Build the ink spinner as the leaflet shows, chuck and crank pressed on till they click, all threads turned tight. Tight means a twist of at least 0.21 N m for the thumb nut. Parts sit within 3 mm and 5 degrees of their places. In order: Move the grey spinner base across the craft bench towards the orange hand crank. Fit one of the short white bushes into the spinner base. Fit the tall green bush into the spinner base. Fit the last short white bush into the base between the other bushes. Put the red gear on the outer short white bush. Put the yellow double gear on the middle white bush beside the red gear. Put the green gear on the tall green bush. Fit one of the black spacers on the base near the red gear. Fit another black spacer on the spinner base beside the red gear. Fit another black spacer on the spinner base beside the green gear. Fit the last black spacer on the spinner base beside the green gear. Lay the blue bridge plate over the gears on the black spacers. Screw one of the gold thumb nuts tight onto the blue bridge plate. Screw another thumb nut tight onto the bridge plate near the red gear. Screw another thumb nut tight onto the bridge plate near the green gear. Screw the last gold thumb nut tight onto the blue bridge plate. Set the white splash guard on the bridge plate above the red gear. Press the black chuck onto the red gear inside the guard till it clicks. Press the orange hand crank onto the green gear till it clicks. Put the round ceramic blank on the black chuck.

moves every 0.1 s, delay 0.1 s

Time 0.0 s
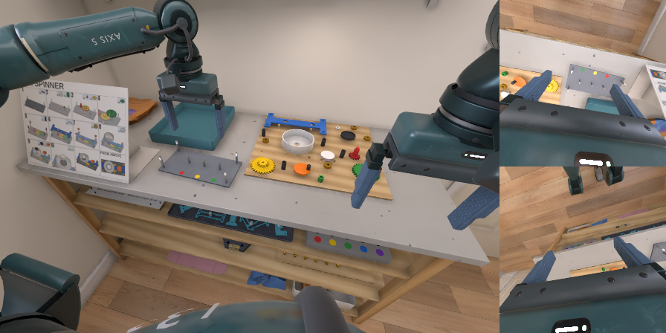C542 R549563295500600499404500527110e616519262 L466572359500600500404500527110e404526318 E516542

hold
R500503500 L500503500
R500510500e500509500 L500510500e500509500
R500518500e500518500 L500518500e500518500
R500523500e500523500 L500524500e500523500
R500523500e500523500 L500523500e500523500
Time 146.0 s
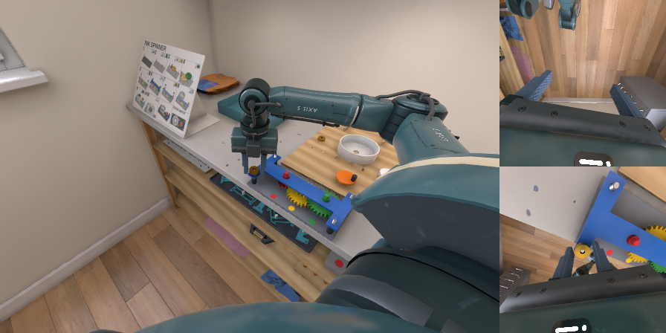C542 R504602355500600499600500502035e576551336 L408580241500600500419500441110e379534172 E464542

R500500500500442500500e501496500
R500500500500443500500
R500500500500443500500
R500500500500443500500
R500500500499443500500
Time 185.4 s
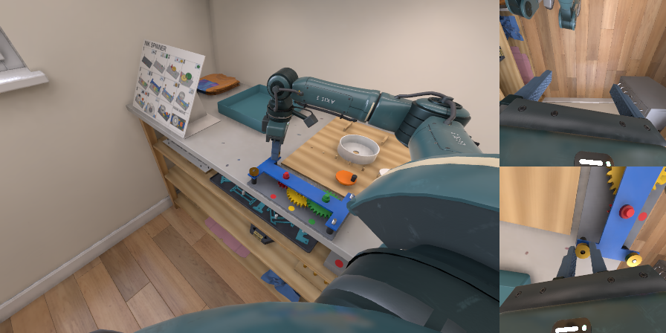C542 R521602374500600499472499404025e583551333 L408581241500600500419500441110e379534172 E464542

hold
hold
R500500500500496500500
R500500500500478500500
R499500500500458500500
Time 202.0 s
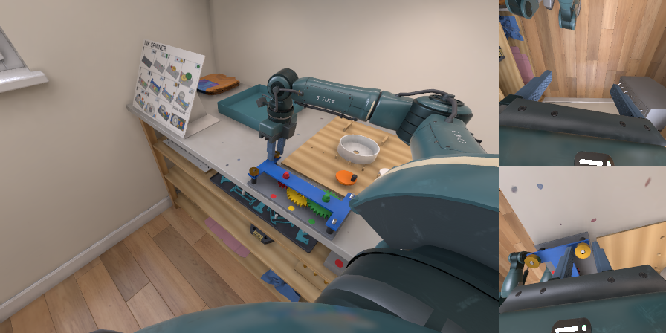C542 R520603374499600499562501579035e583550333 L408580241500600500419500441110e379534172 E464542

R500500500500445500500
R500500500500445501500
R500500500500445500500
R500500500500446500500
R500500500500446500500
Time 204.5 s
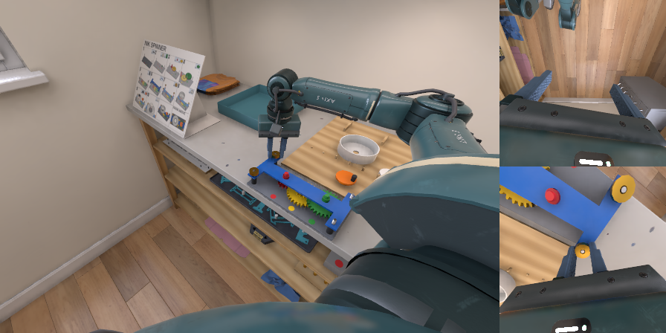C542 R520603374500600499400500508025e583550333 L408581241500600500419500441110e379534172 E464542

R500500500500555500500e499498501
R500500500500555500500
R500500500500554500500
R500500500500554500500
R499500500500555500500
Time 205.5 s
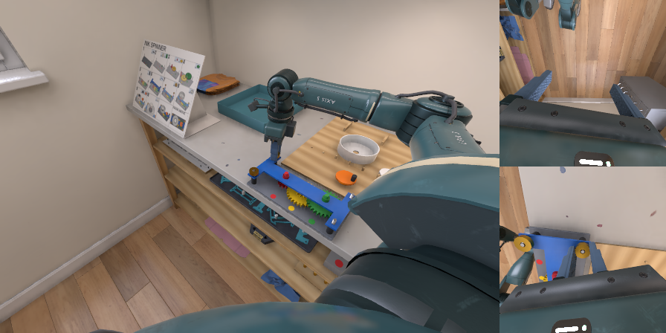C542 R520603374499600500554501584025e583550333 L408580241500600500419500441110e379534172 E464542

R499500500499555500500
R499500500499554500500
R500500500500554500500
R500500500500554500500
R500500500500555500500
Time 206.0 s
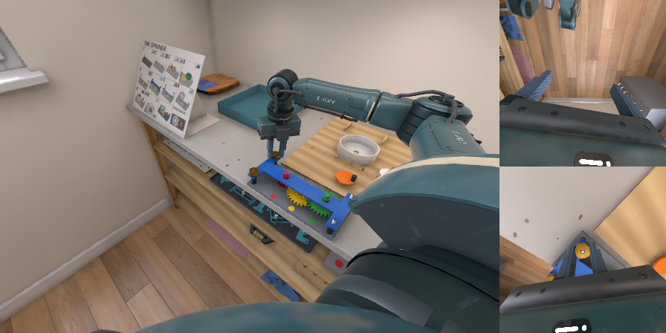C542 R520603374500600499599501512025e583550333 L408581241500600500419500441110e379534172 E464542

R500500500500555500500
R500500500500554500500
R500500500499554500500
R500500500499555500500
R500500500500555500500e499498501
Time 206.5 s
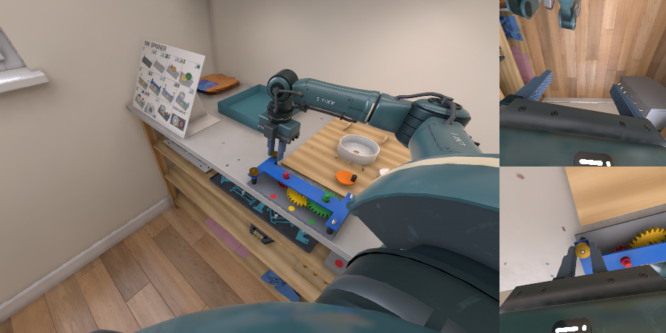C542 R520603374499600499557500418025e583551332 L408581241500600500419500441110e379534172 E464542

R500500500500555500500
R500500500500554500500
R500500500500551500500
R500500500500533500500
hold
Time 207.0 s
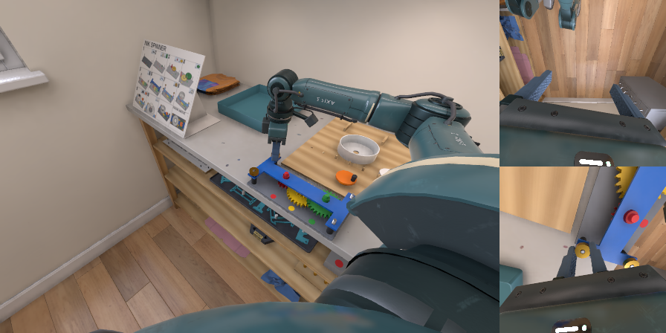C542 R520603374499600500477500403025e583551332 L408580241500600500419500441110e379534172 E464542

hold
hold
R500500500500500500510
hold
hold
hold
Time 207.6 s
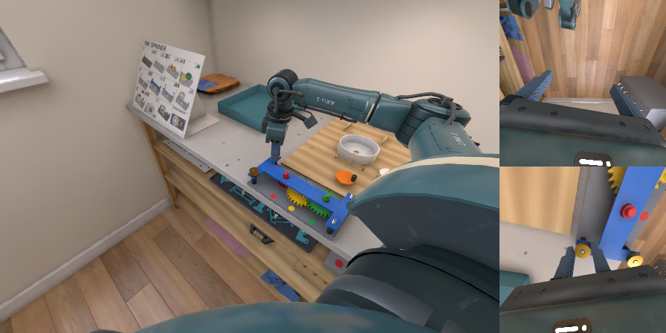C542 R520603374499600500473500404035e583551332 L408580241500600500419500441110e379534172 E464542

R500500500500488500500
R500500500500467500500
R500500500500452500500
R500500500500447500500
R500500500500446500500
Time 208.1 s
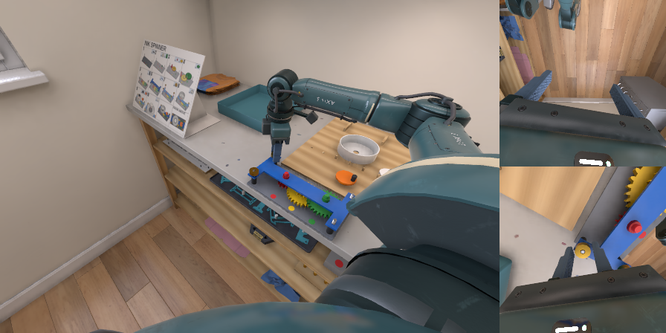C542 R520603374499600500512500401035e583551332 L408581241500600500419500441110e379534172 E464542

R500500500500445500500
R500500500500445500500e499497501
R500500500500446500500
R500500500500446500500
R500500500500446500500
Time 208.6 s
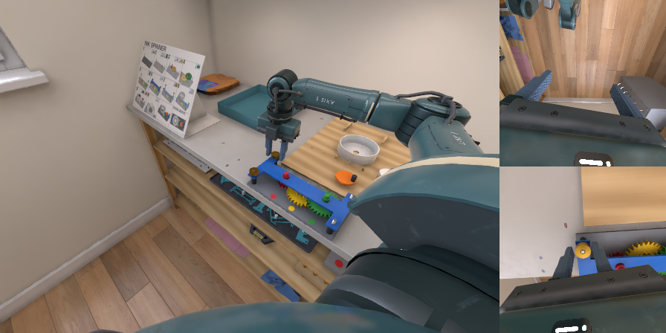C542 R518605376500600499593500463035e581552334 L405582243500600500419500441110e376535175 E464542

R500500500500445500500
R500500500500445501500
R500500500500445501500
R500500500500446500500
R500500500501446500500
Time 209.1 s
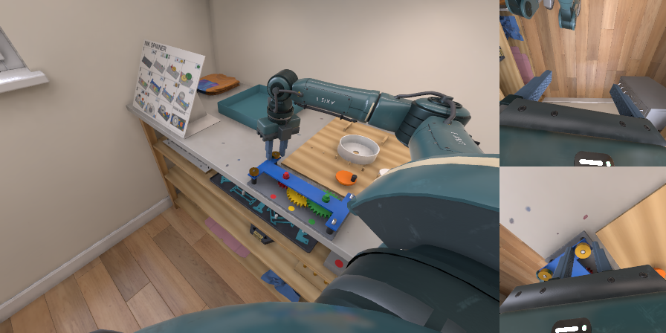C542 R518605376499600499582501557035e581552334 L405582243500600500419500441110e376535175 E464542

R500500500500446500500e501496500
R500500500500446500500
R500499501500446500500
R500500500500445500500
R500500500500445500500
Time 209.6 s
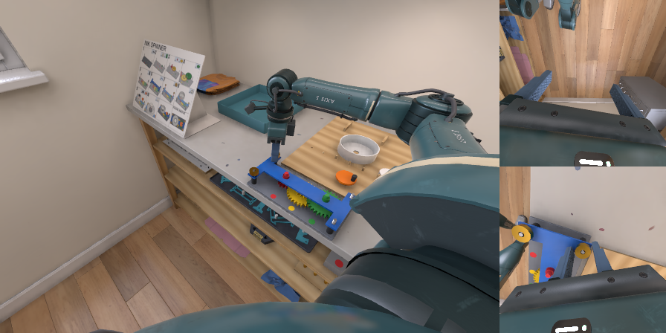C542 R520603374500600499498501600035e583550333 L408580241500600500419500441110e379534172 E464542

R500500500500445500500
R500500500500446500500
R500501500500446500500
R500501500500446500500
R500500500500445500500
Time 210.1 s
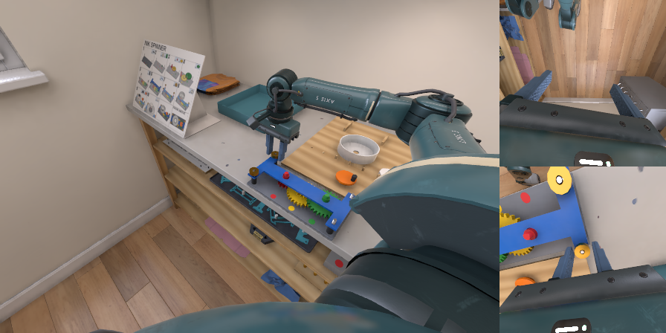C542 R520603374500600500422500562035e583550333 L408580241500600500419500441110e379534172 E464542

R500499500500445500500
R501500500500446500500e501495500
R501500500500446500500
R500500500500457500500
R499500499499478500500
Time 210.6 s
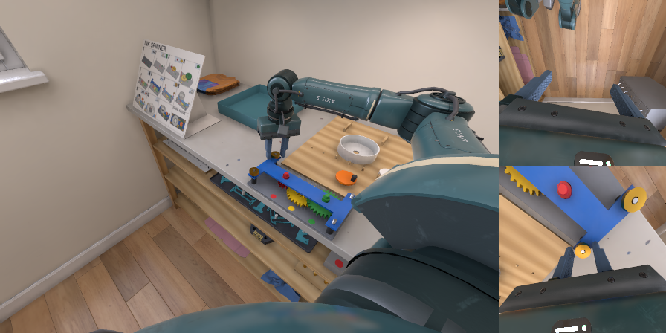C542 R520603374500600500408500461035e583549333 L408581241500600500419500441110e379534172 E464542

hold
hold
R500500500500500500479
hold
hold
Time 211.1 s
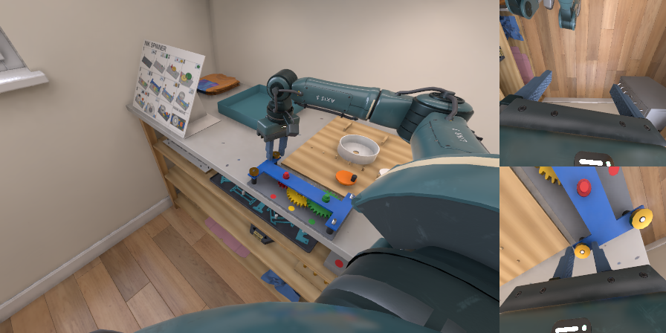C542 R520603373500600499413499451029e583549333 L408581241500600500419500441110e379534172 E464542

hold
R500500500500512500500
R500500500500532500500
R500500500500547500500
R500500500500552500500
